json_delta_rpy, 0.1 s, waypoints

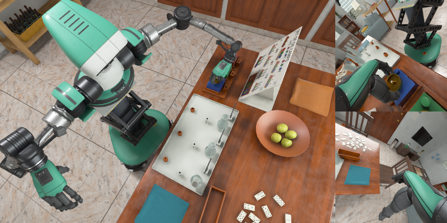R 397 -418 435, -1 0 -100, 94 -34 0, 96, tips 15 -12 123, 21 106 124, 4 106 125, -13 107 122, -28 104 102. L 447 437 94, -1 1 -100, 16 99 1, 49, tips 15 -10 124, 24 -74 126, 6 -74 125, -10 -43 56, -22 -42 51. Base. Camera 755 -260 1092, -36 31 -88, 78 62 -10

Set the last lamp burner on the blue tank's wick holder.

{"right": {"position": {"x": 0.4, "y": 0.5, "z": -0.1}, "rotation": {"roll": 0.0, "pitch": -0.3, "yaw": 0.0}, "thumb": {"thumb_x": 0.0, "thumb_y": 0.1, "thumb_z": 0.0}, "index": {"index_x": 0.0, "index_y": -0.1, "index_z": 0.0}, "ring": {"ring_x": 0.0, "ring_y": -0.1, "ring_z": 0.0}}, "left": {"position": {"x": 1.1, "y": 1.1, "z": 3.9}, "rotation": {"roll": 0.0, "pitch": -0.5, "yaw": 13.5}, "grip": 0.54, "thumb": {"thumb_x": 0.2, "thumb_y": 0.2, "thumb_z": 0.0}, "index": {"index_x": -0.1, "index_y": -1.2, "index_z": -0.1}, "middle": {"middle_x": 0.0, "middle_y": -2.1, "middle_z": 0.0}, "ring": {"ring_x": -0.1, "ring_y": -0.3, "ring_z": -0.2}, "little": {"little_x": 0.4, "little_y": 0.0, "little_z": 0.0}}, "base": {"forward": -0.1, "left": -0.2, "turn_left": 0.0}}
